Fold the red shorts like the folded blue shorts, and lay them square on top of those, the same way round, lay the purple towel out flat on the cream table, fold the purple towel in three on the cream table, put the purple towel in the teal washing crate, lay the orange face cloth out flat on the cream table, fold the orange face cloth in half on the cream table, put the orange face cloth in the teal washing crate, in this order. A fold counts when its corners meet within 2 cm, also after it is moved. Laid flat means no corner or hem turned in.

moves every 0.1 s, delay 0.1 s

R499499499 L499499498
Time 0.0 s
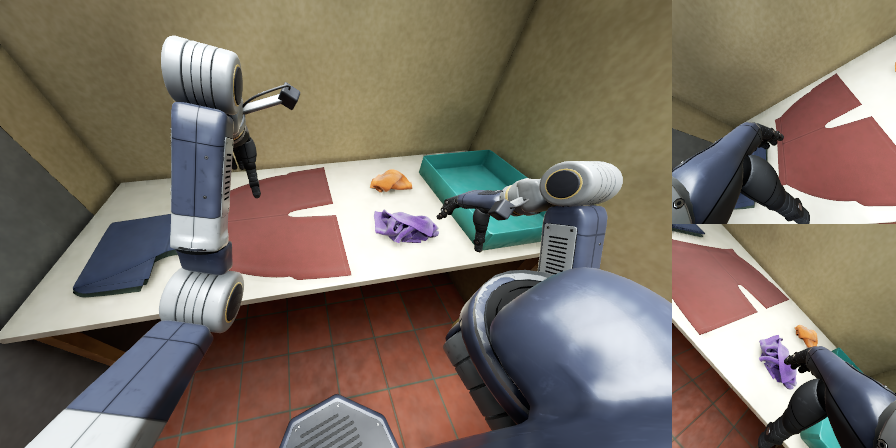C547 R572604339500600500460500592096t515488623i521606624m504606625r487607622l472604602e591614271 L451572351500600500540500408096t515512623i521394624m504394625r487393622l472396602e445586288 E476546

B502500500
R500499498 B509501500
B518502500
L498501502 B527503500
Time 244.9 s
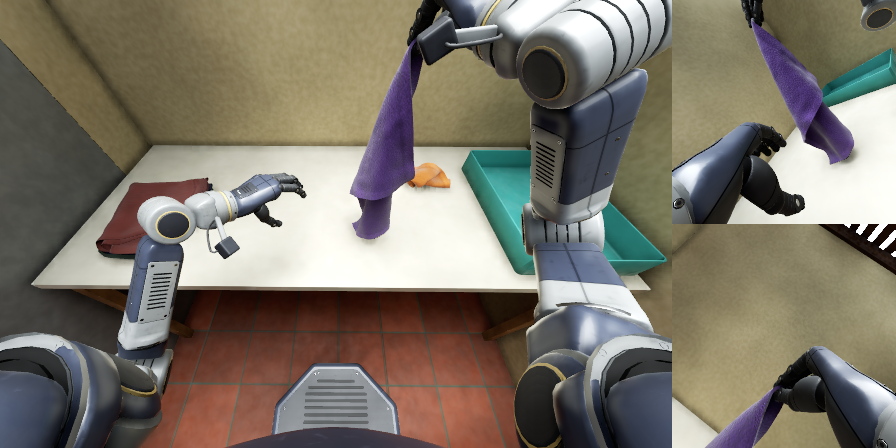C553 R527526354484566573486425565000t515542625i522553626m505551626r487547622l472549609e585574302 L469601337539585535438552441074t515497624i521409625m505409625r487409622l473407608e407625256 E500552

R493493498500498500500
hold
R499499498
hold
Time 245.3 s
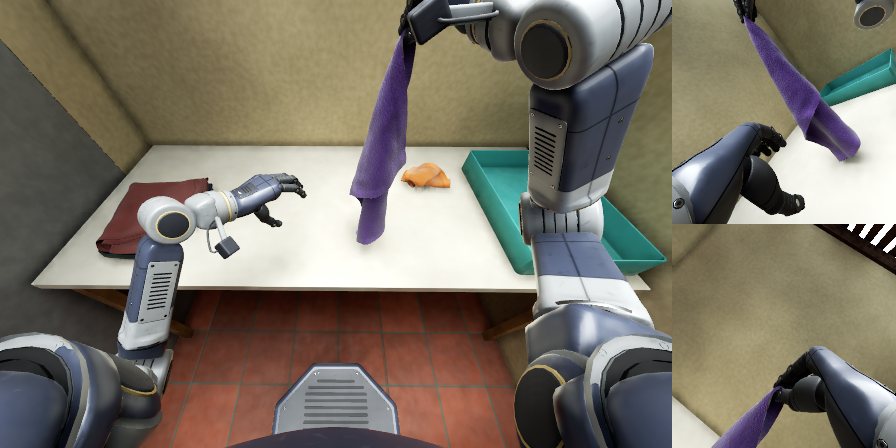C553 R524524354483566573485425565000t515542625i522553626m505551626r487547622l472549609e584572303 L469601337539585535438552441074t515497624i521409625m505409625r487409622l473407608e407625256 E500552

hold
hold
hold
hold
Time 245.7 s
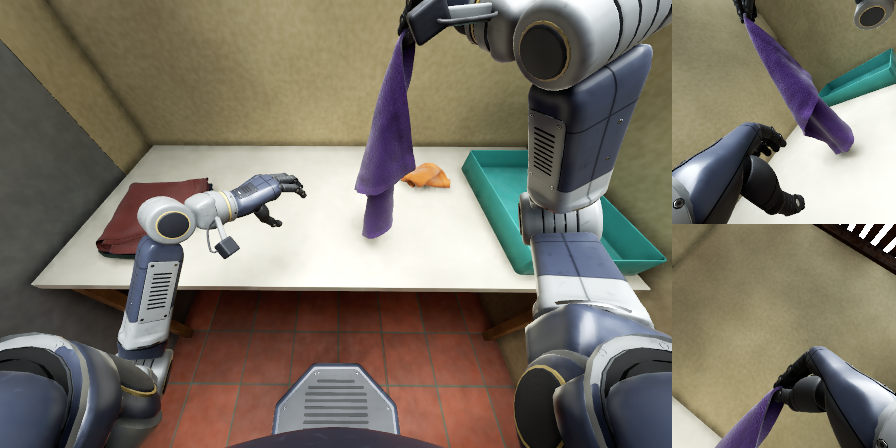C553 R524524354483566573485425564000t515542625i522553626m505551626r487547622l472549609e584572303 L469601337539585535438552441074t515497624i521409625m505409625r487409622l473407608e407625256 E500552

hold
hold
hold
hold
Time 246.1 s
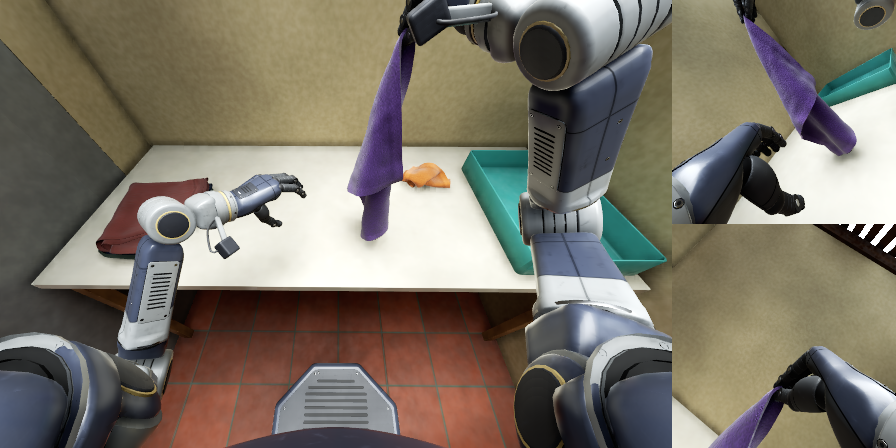C553 R524524354483566573485425564000t515542625i522553626m505551626r487547622l472549609e584572303 L469601337539585535438552441074t515497624i521409625m505409625r487409622l473407608e407625256 E500552

hold
hold
hold
hold
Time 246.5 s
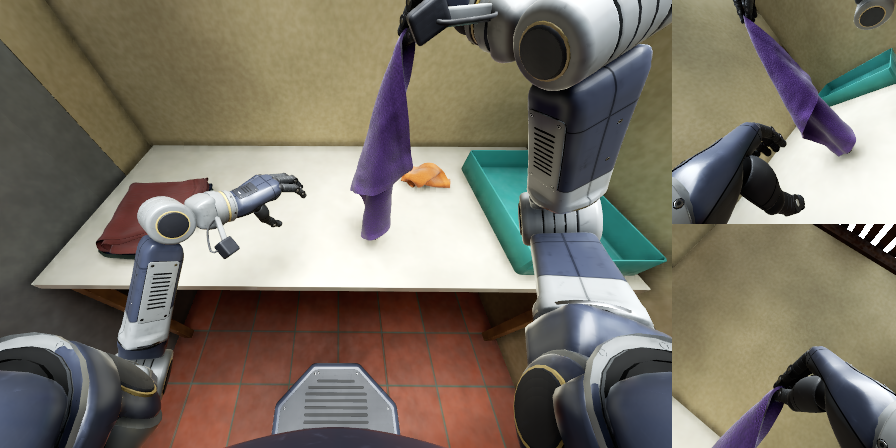C553 R524524354483566573485425564000t515542625i522553626m505551626r487547622l472549609e584572303 L469601337539585535438552441074t515497624i521409625m505409625r487409622l473407608e407625256 E500552

hold
hold
hold
hold
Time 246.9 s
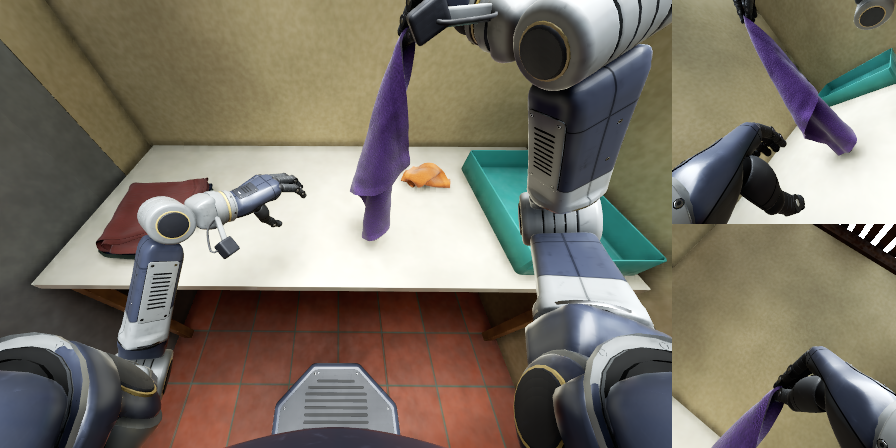C553 R524524354483566573485425564000t515542625i522553626m505551626r487547622l472549609e584572303 L469601337539585535438552441074t515497624i521409625m505409625r487409622l473407608e407625256 E500552

hold
hold
hold
hold
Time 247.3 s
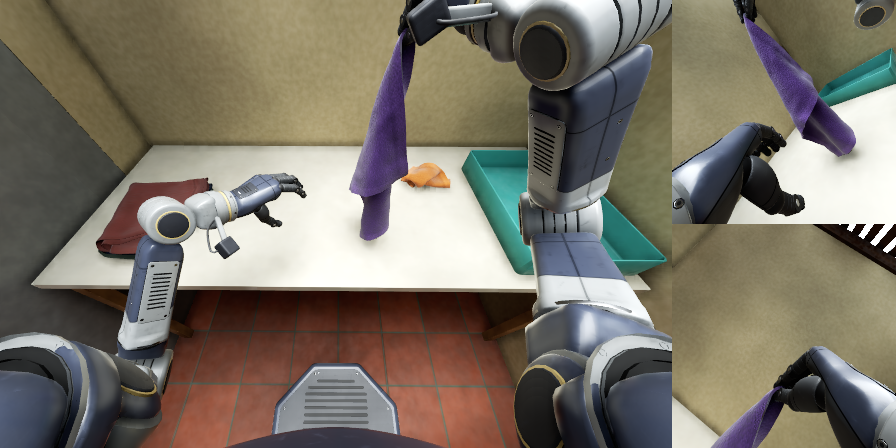C553 R524524354483566573485425564000t515542625i522553626m505551626r487547622l472549609e584572303 L469601337539585535438552441074t515497624i521409625m505409625r487409622l473407608e407625256 E500552

hold
hold
hold
hold
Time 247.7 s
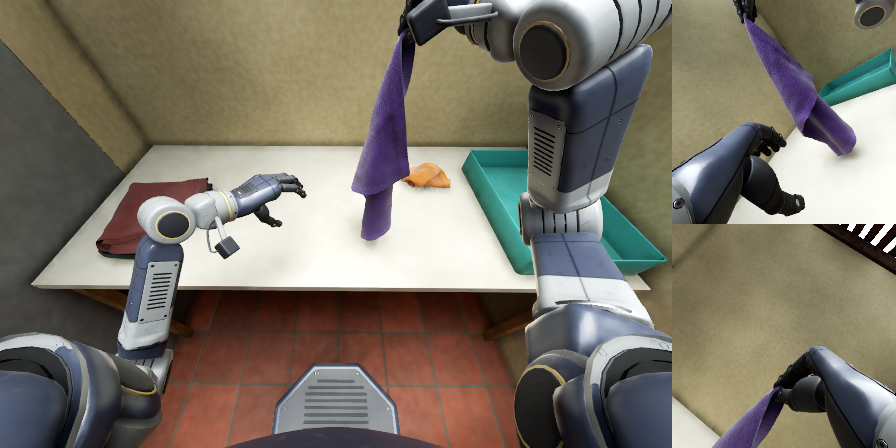C553 R524524354483566573485425564000t515542625i522553626m505551626r487547622l472549609e584572303 L469601337539585535438552441074t515497624i521409625m505409625r487409622l473407608e407625256 E500552

hold
hold
hold
hold
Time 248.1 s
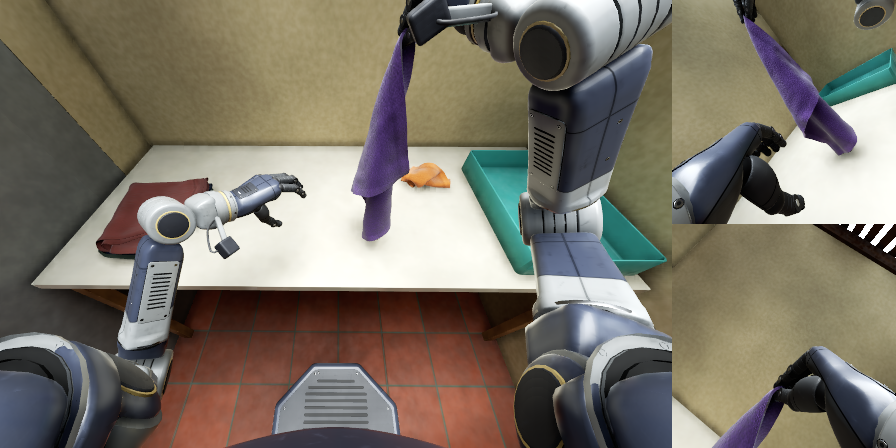C553 R524524354483566573485425564000t515542625i522553626m505551626r487547622l472549609e584572303 L469601337539585535438552441074t515497624i521409625m505409625r487409622l473407608e407625256 E500552

hold
hold
hold
hold
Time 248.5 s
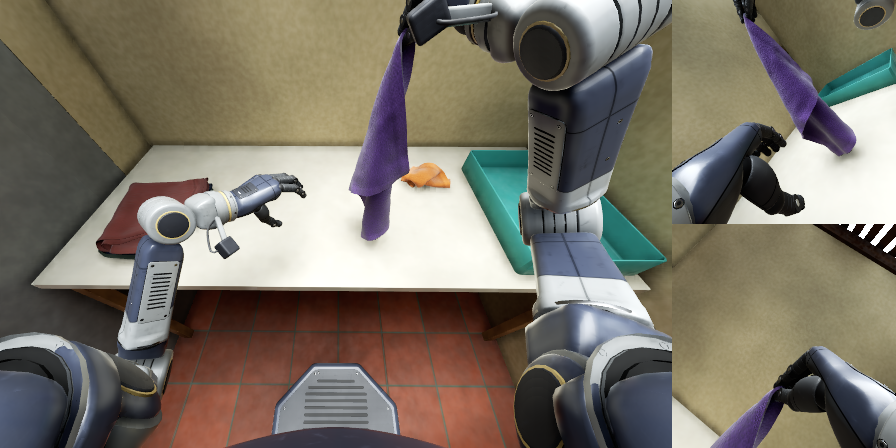C553 R524524354483566573485425564000t515542625i522553626m505551626r487547622l472549609e584572303 L469601337539585535438552441074t515497624i521409625m505409625r487409622l473407608e407625256 E500552

hold
hold
hold
hold
hold
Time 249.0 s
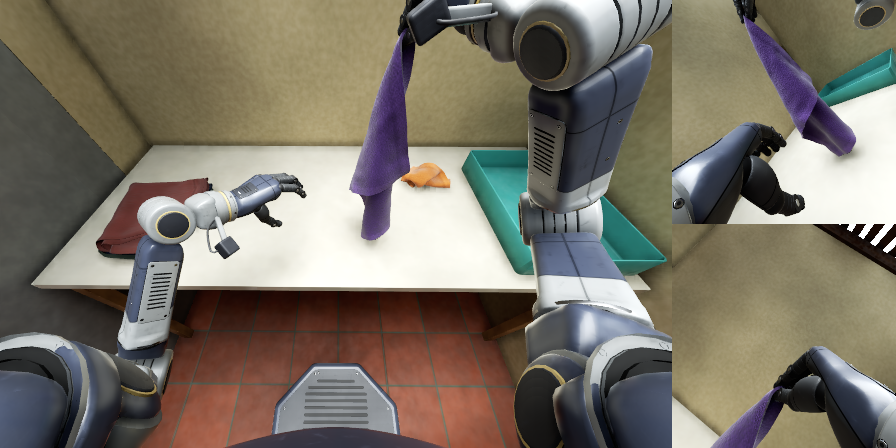C553 R524524354483566573485425564000t515542625i522553626m505551626r487547622l472549609e584572303 L469601337539585535438552441074t515497624i521409625m505409625r487409622l473407608e407625256 E500552

hold
hold
hold
hold
R500499498500498500500 L500499499
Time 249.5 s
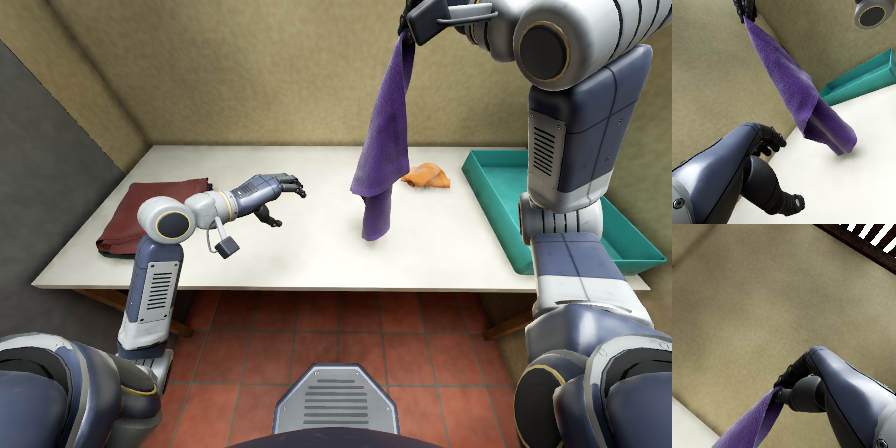C553 R524524354483566573485425564000t515542625i522553626m505551626r487547622l472549609e584572303 L469601337539585535438552441074t515497624i521409625m505409625r487409622l473407608e407625256 E500552

R500499497500496500500 L499498500498500498500
R500499496500495500500 L499498500497500497500
R499499494500493500500 L499497500496500496500
R499498493501491500500 L499497501495499494500
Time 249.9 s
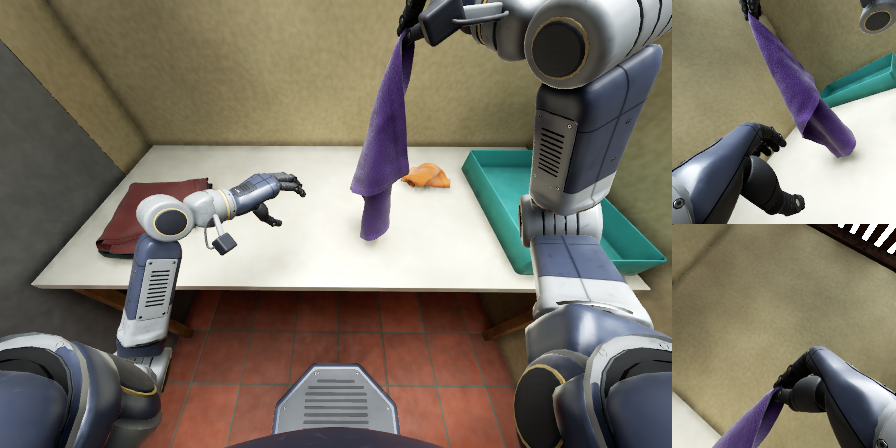C553 R523524352477566571480425563000t515542625i522553626m505551626r487547622l472549609e585574302 L468601337542585532440552439074t515497624i521409625m505409625r487409622l473407608e406624257 E500552

R498498492501489500500 L498496501493499493500
R498499492500487500500 L498496501492499492500
R497498492500486500500 L498496501492499492500
R497498491500485500500 L497495501491499491500
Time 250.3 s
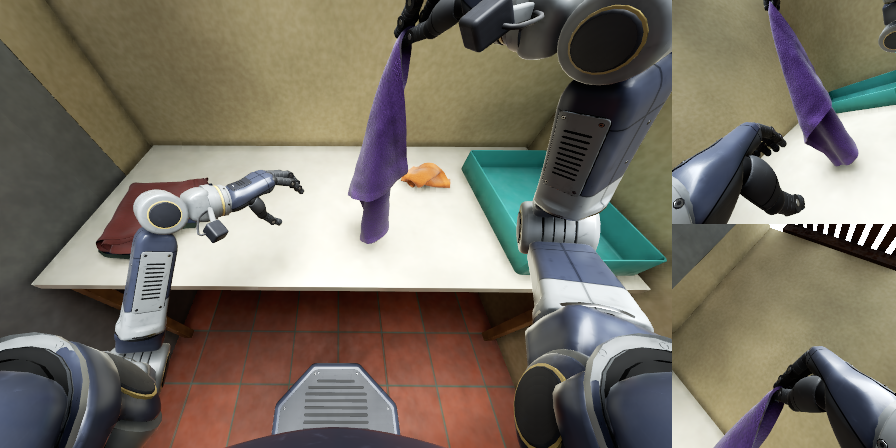C553 R522523349464566566468425558000t515542625i522553626m505551626r487547622l472549609e586578301 L468599338551583522447551432074t515497624i521409625m505409625r487409622l473407608e405624258 E500552

R497498490500485500500 L497495501491499491500
R497498491500485501500 L497496502491498491500
R497499491500485500500 L498496502491498491500
R497498491500484500500 L498495501491499491500
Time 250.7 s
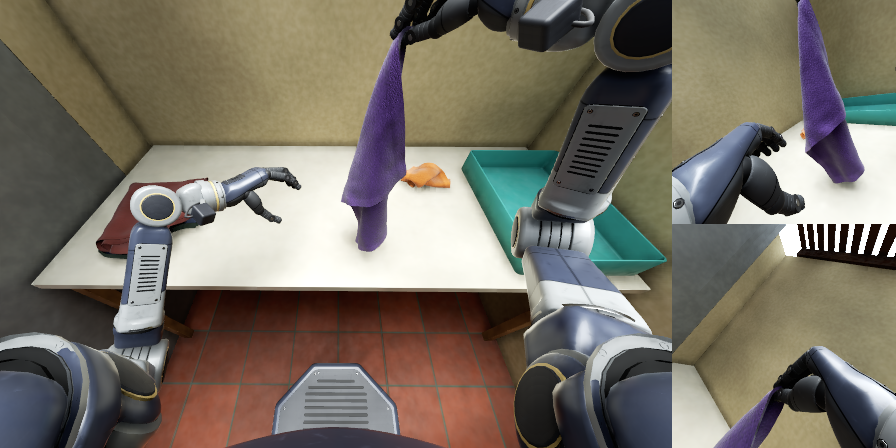C553 R520523345450566556456425549000t515542625i522552626m505551626r487547622l472549609e585581300 L467597339562577512456547424074t515497624i521409625m505409625r487409622l473407608e405623260 E500552

R497498491500484500500e498503500 L497496501491499491500
R497498491500485500500 L497496501491499491500
R497498491500485501500 L498496501492499491500
R496498491500485501500 L498496501492499491500
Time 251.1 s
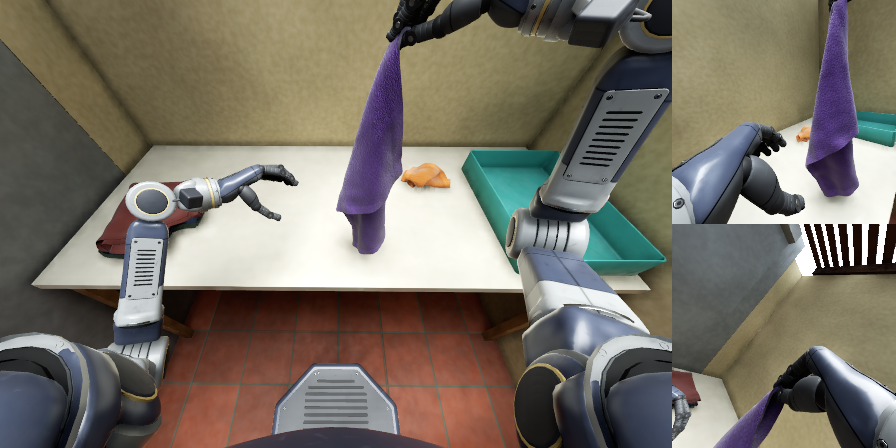C553 R517522341436566541445425535000t515542625i522552626m505551626r487547622l472549609e583582301 L466595340574568502464541416074t515497624i521409625m505409625r487409622l473407608e405623261 E500552

R496498492500485500500 L497496501491499491500
R496498492500485500500 L497496501491499491500
R497499491500485500500 L498496502491499491500
R496499491500485500500 L498496501491499491500e498499501
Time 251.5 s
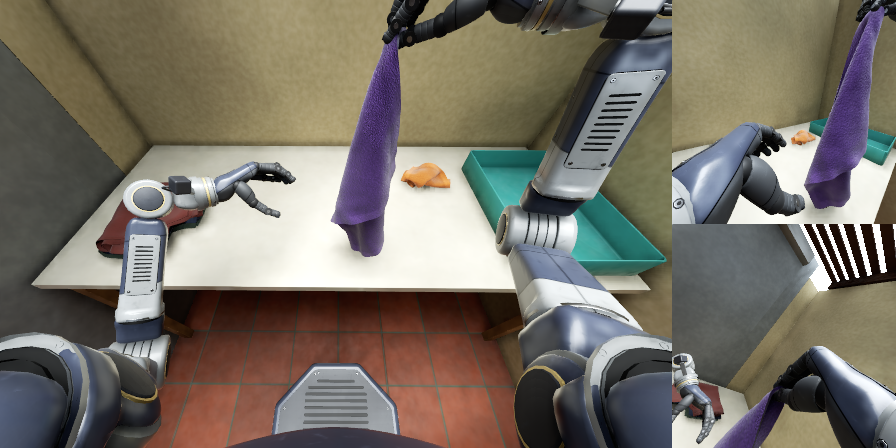C553 R516522337430566527439425523000t514542625i522552626m505551626r487547622l472549609e580582303 L466593340581558495470534411074t515497624i521409625m505409625r487409622l473407608e406623261 E500552

R496498491500485500500 L498497501491498491500e498499500
R496498492500485500500 L498497501491498491500
R496498492500485500500 L498496501491499491500
R496498491500485500500 L498496501491499491500
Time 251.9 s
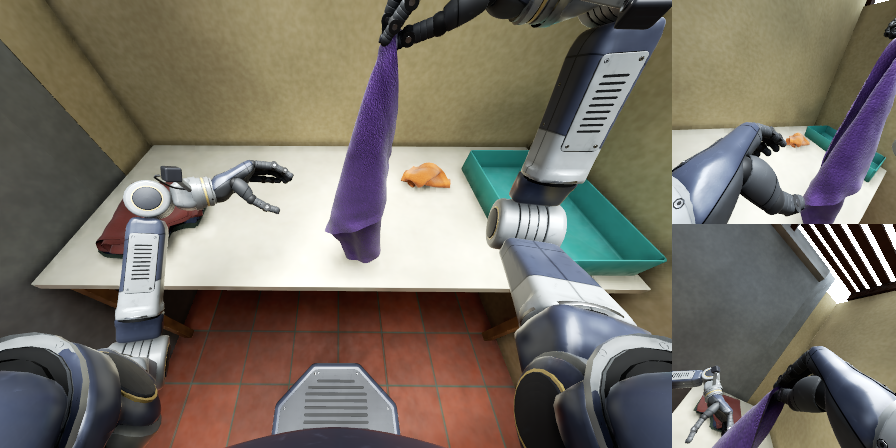C553 R514521334425566510435425509000t514542625i522552626m505551626r487547622l472549609e576580305 L465591341589545489476524406074t515497624i521409625m505409625r487409622l473407608e405623261 E500552

R496498491500485500500 L498497500492499491500
R496498492500485500500 L498497500492499491500
R495498492500485500500 L498496500491499491500
R495499491500485500500 L498496501491499491500
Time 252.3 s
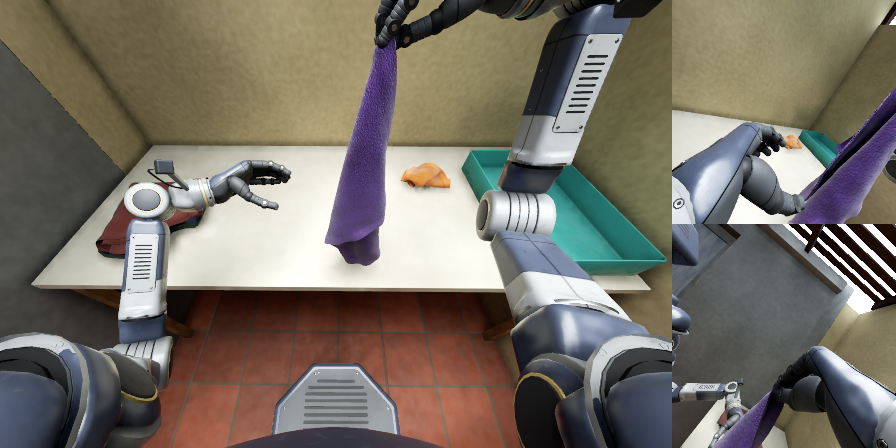C553 R511521330425566492435425493000t514543625i522552626m505551626r487547622l472549609e570577308 L464589342594530485480514403074t515497624i521409625m505409625r487409622l473407608e407624260 E500552

R496499492500485500500 L498497501491499491500
R496498493500487500500 L499497500492499492500
R496498493500488500500 L499497500493499493500
R497498493500490500500e494492503 L499497500494499494500
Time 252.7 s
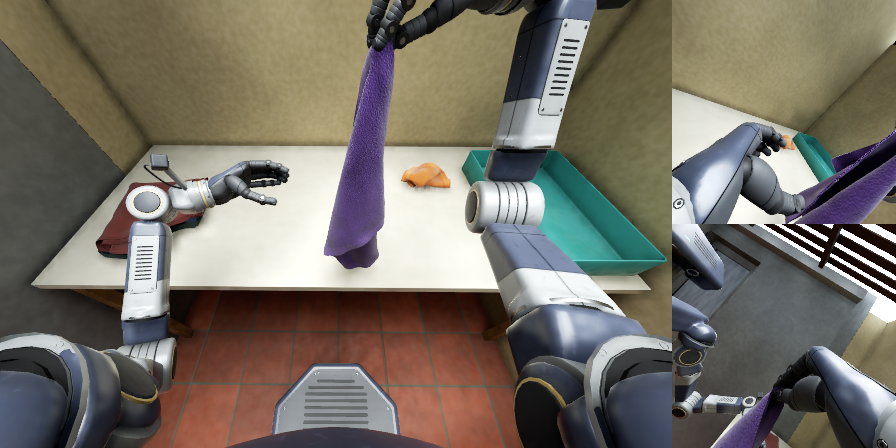C553 R510520326428566477437425480000t514543625i522552626m505551626r487547622l472549609e565573310 L464588342597516484483504402074t515497624i521409625m505409625r487409622l473407608e408625259 E500552

R498499494500492500500 L500498499496499496500
R499499496500494500500 L500499499497500497500
R499499497500496500500 L500499499498500498500
L500499499499500499500
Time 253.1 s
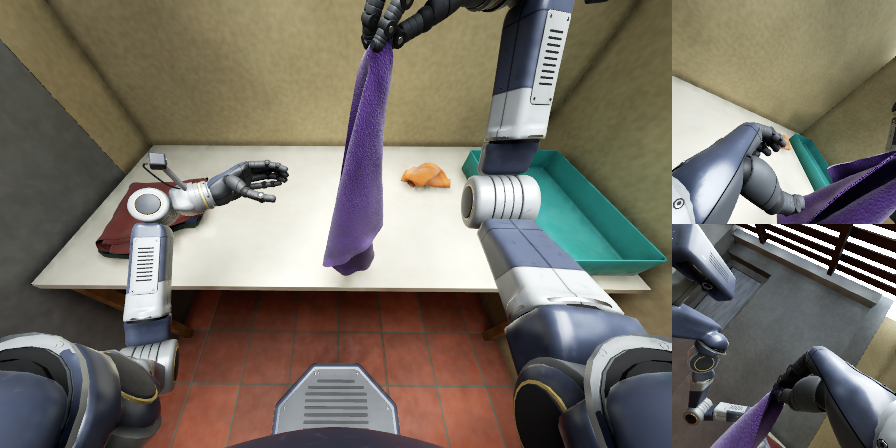C553 R509520325431566470440425474000t514543625i522552626m505551626r487547622l472549609e563571311 L463587342598510484484499401074t515497624i521409625m505409625r487409622l473407608e409625259 E500552

hold
hold
hold
hold
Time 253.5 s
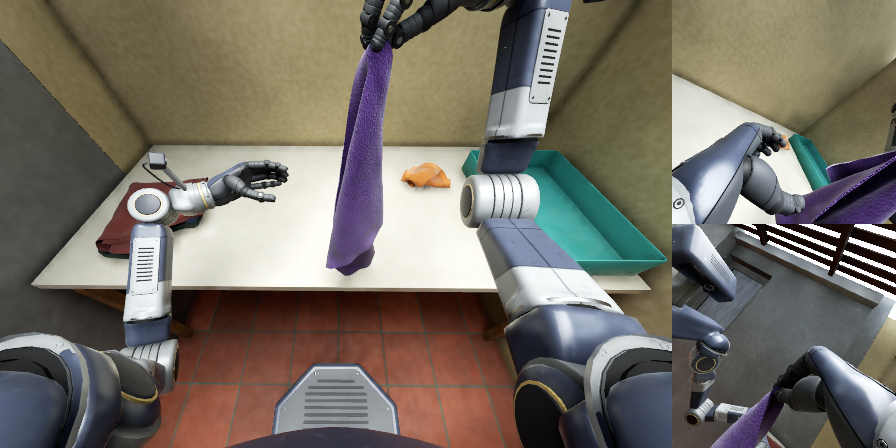C553 R509520325431566470440425474000t514543625i522552626m505551626r487547622l472549609e563571311 L463587342598510483483499401074t515497624i521409625m505409625r487409622l473407608e409625259 E500552

R501500498
hold
hold
hold
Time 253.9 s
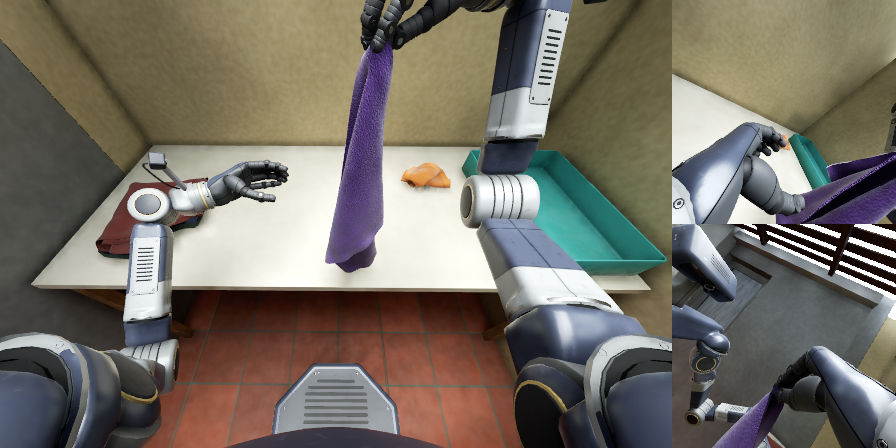C553 R509520325431566470440425474000t514543625i522552626m505551626r487547622l472549609e563572311 L463587342598510483483499401074t515497624i521409625m505409625r487409622l473407608e409625259 E500552

hold
hold
hold
hold
